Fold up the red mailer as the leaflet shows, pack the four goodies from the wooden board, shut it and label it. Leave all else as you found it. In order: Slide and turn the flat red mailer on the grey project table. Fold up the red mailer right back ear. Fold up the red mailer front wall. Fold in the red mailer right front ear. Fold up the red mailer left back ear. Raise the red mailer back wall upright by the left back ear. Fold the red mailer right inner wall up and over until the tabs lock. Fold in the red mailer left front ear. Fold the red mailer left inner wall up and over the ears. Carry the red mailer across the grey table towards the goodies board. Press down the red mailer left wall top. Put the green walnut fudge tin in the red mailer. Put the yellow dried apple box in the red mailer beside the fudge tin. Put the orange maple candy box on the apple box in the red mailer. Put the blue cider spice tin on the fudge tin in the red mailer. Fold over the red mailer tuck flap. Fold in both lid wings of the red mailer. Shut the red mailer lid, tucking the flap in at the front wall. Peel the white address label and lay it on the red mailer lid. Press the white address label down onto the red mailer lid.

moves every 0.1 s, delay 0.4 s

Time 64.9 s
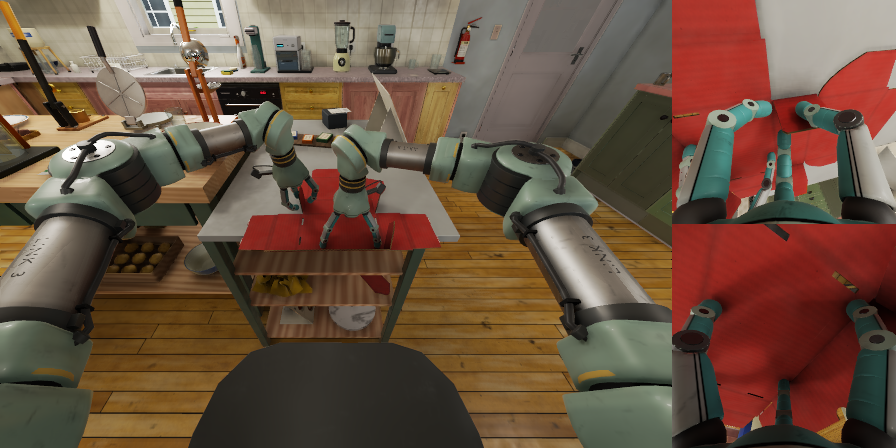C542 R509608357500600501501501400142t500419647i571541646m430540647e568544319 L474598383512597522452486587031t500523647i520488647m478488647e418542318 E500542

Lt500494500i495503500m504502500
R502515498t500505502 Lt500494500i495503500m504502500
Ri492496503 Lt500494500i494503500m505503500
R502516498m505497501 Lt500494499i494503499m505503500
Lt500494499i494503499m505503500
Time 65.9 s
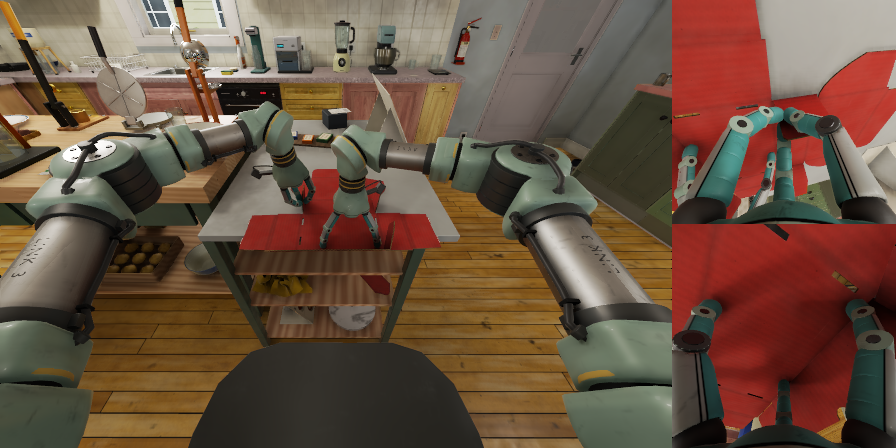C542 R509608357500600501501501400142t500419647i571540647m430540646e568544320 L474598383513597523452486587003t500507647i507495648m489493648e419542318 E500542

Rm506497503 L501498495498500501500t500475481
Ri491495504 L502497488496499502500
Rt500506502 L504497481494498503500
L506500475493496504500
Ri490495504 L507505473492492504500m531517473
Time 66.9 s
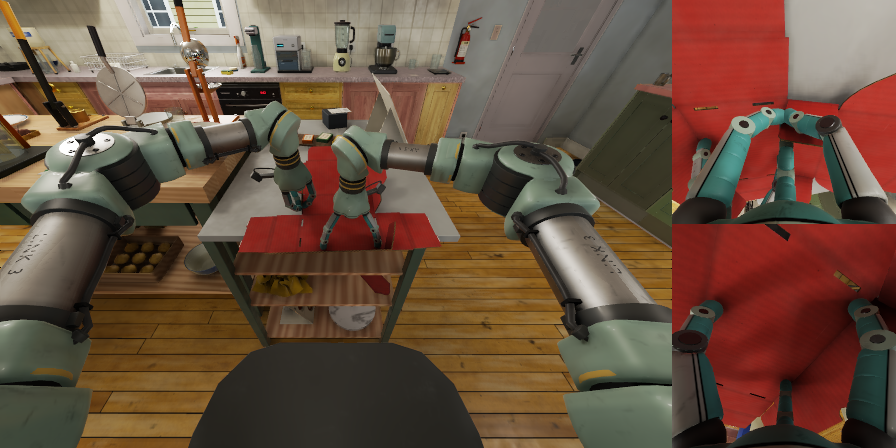C542 R509608357500600502502502400142t500420646i572541646m431543646e569544319 L475599375505599515445490583000t500506646i504497645m489499645e420539318 E500542

Rt500504502m505493503 L505527491495487495500
Ri488494505 L503524494497491495500t500476483
Rm504493502 L502522496497494496500
Rm504493502 L503525495497496497500m532512475
Ri487495504m504493502 L503527495
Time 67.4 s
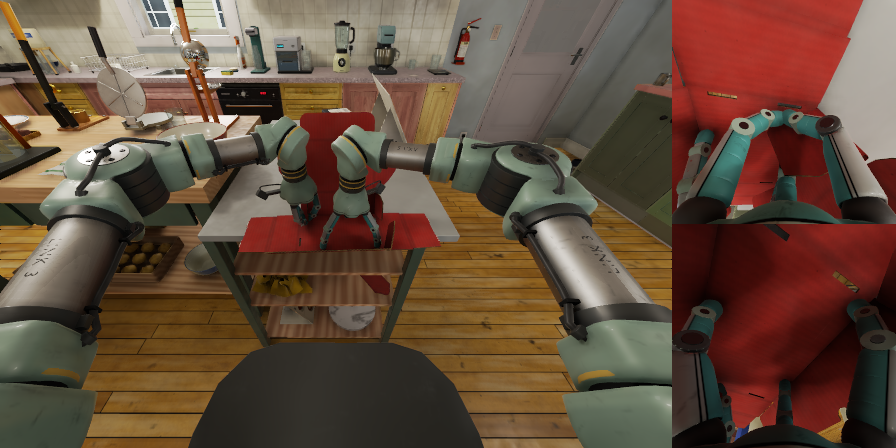C542 R509608357500600501502501400142t500419647i571541646m430542647e568544320 L478607369506599508427499569000t500505645i502496645m489501644e420545319 E500542

hold
Lm532512475
hold
Li474521473
Rt500505501i486496504 Lt500478486i477522475m528509478
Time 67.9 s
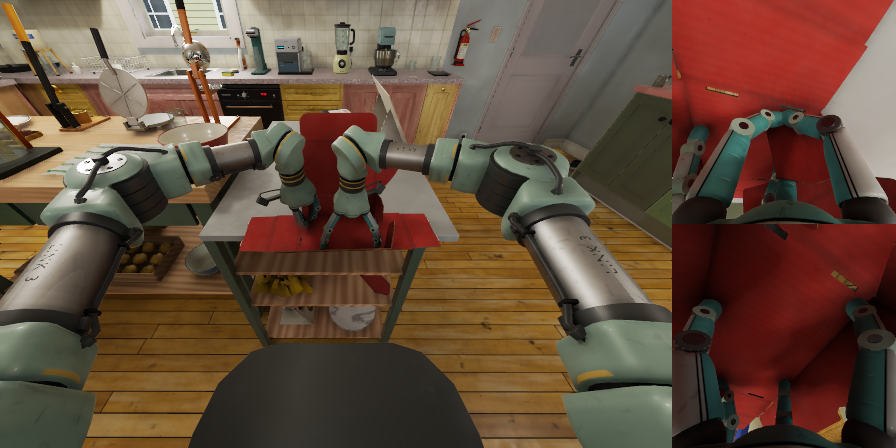C542 R509608358500600500502500400142t500418647i571540647m430541647e568545321 L478607370510599510423501564000t500505644i502495644m489500644e419547320 E500542

Lt500480488i482522478
Rt500505501
hold
Rm504492503
hold
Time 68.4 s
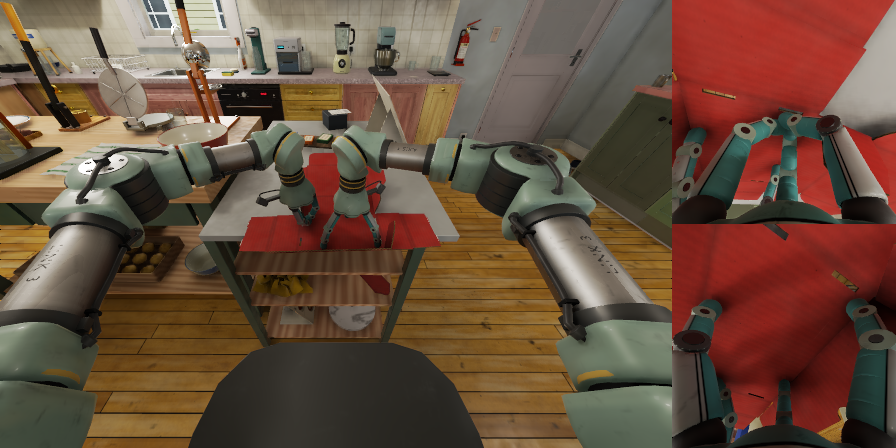C542 R509608358500600500502500400142t500419646i571540646m430541646e568545321 L477608371510599510423501564000t500501641i492493641m491504642e419547320 E500542

Ri485496504 L505522493t500482488i482518479m527510478
Rt500506502 L505516493t500493495i492512489m517505488
Ri485496505 L503507495t500516505i515500504m499492501
L501497496t500527508i533492511m482480508
Rm505492503 L500490497499501500500t500525509i534491512m481478509
L497487499502504499500t500525508i528490510
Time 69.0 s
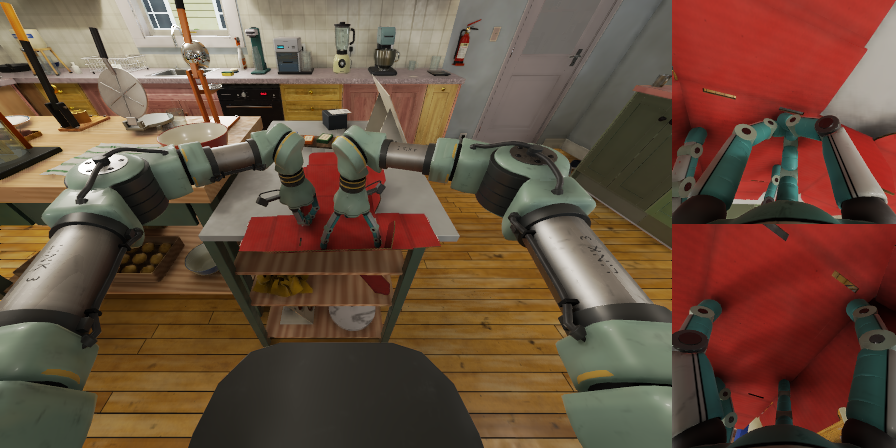C542 R509608358500600500503500400142t500419646i571541646m430541647e568545320 L478609370510599508423502564008t500495638i484492635m494512638e419548320 E500542

Rt500505503i486495505 L495489498504507499500t500518504i515495504m495488503
Ri486494505m506491503 L493490497505510499500t500508501i509502501
L492491497506512499500t500501500i505503500
L492491498506513499500
Rt500505501 L492492497506513499500
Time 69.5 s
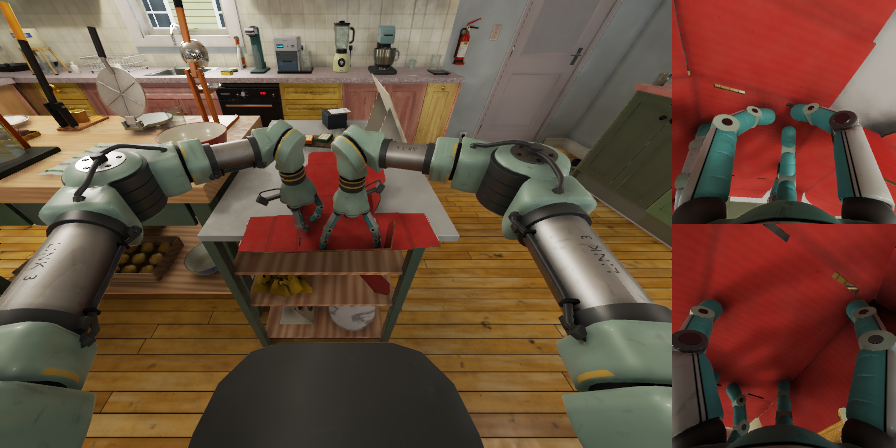C542 R508608357500600501503501400142t500419646i570541647m429541647e568544320 L478606368511599508425503566032t500524646i517484646m476492646e417545318 E500542

Ri485494504 L493491497506513499500
L492492498506512498500
L493492501506512498500
L494494506505510499500
Rm506491503 L496496514504506500500
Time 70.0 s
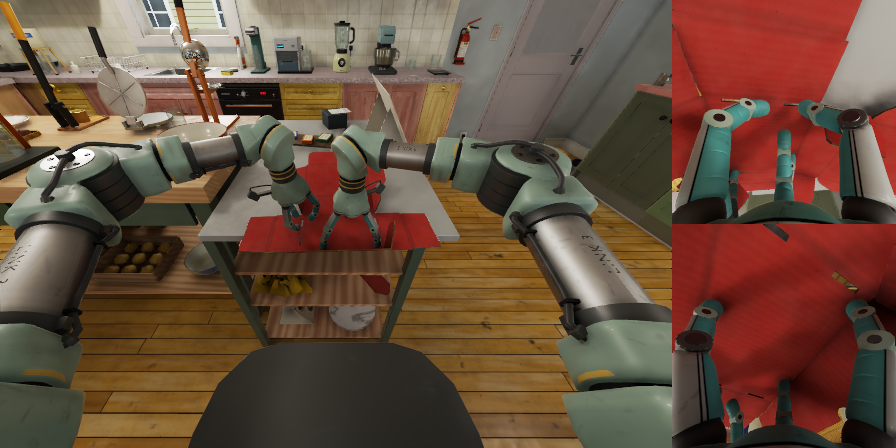C542 R509608357500600501503501400142t500419647i570541647m429541647e568544320 L475602367514598514439497579038t500527647i524486646m477487647e409544316 E500542

L498498522503502500500
L500499527503500500500
Rm507491503 L501500528
L502499529501500501500
L502500528
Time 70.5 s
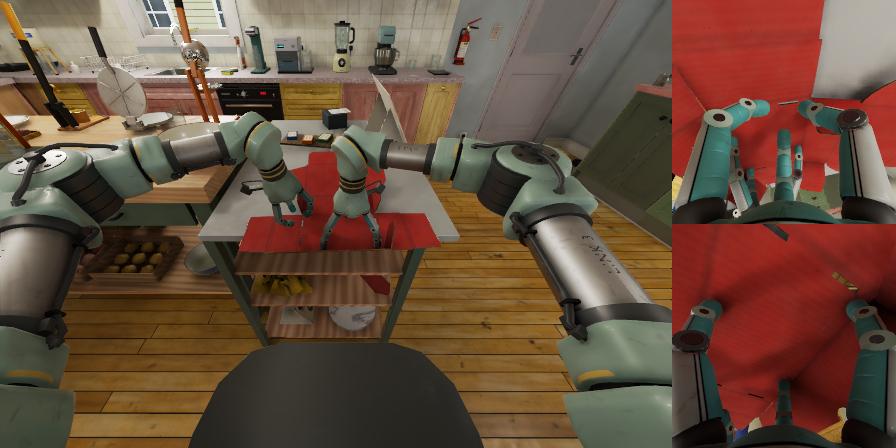C542 R509608357500600501503501400142t500419647i570541646m429541646e569544320 L472599369518596520451491587038t500527647i524486646m477487647e407544314 E500542

L502500526
L501500522501499501500
Rm507490503 L501499514
hold
Ri484493505m507490504
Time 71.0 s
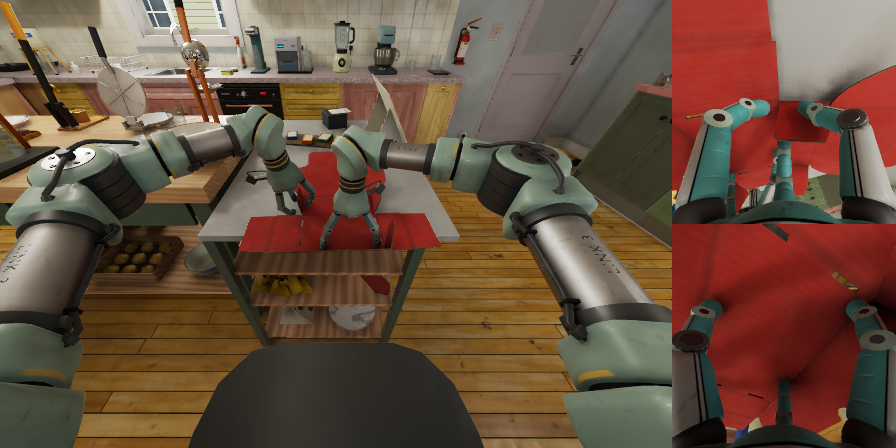C542 R509608357500600501503501400142t500419647i570541646m429541646e568544320 L472599382518596522451490587038t500527647i524486646m477487647e415544318 E500542

hold
Rm508490504
hold
hold
L500501501
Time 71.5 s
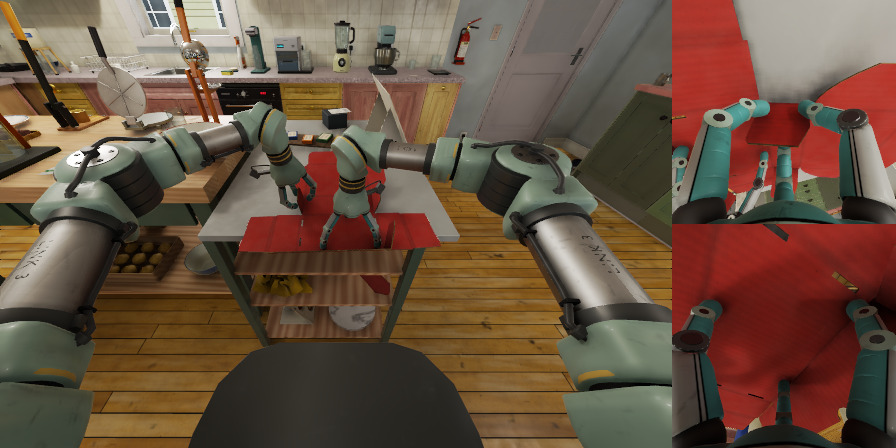C542 R509608357500600501503501400142t500419647i570541646m429540646e568544320 L473599386517596523450489586038t500527647i524486646m477487647e418544319 E500542

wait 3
Ri484493506 Lt500499500m501501500
Lt500495500i496502500m505503500
Lt500495500
Ri483493505 Lt500495500i496502500m505503500
Rm508491504 Lt500495500i496503500m505503500
Lt500495500i496503500m505503500
Rm509491504 Lt500495500i496502500m505503500
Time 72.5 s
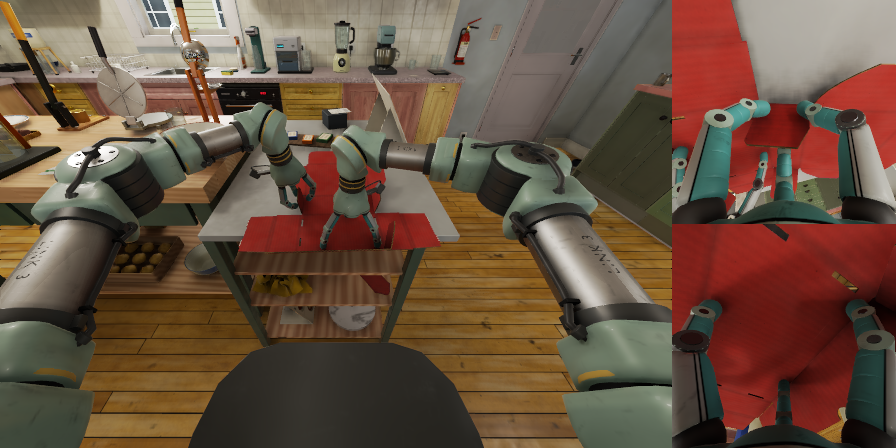C542 R509608357500600501502501400142t500419646i570540647m430540646e568544320 L473599387517596523450489586031t500523647i521487646m480489647e418544319 E500542

Lt500495500i496502500m505503500
Lt500495500i496502500m505503500
Ri483493504 Lt500494500i496503500m505503500
Lt500494500i496503500m506503500
Lt500494499i496503500m506503499
